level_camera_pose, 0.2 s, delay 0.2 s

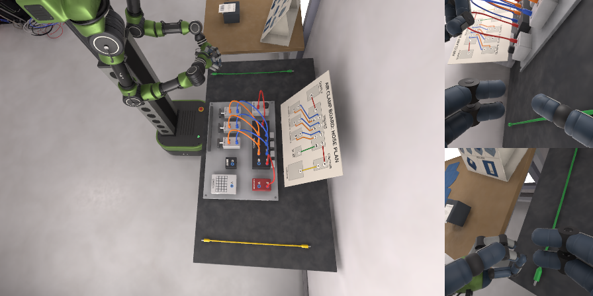R -136 990 882, 54 60 59, 37 46 -81, 24, tips 0 -21 129, 12 20 130, -12 20 131. L -146 1079 929, 62 18 -77, -26 97 1, 24, tips 0 21 130, 12 -20 131, -12 -20 130. Base. Camera 2014, -11 94 33, 99 11 0
R466747471554560559537546419024t500500500i500500500m500500500 L464770482562518423474597501024t500500500i500500500m500500500 B500500500

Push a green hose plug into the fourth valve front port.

R467748470546565560534550420025t500500501i500501500m500500501 L471772482557525422478596515024 B500499500
